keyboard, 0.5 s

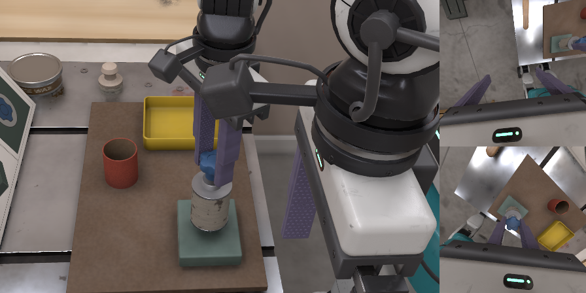R 27 519 526, 0 100 0, -57 0 82, 36. L 100 381 245, 0 100 0, -9 0 100, 128. Base. Camera 685, 5 68 73, 100 -7 0

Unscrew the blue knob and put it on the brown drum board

R> r8 s1 q13 x36
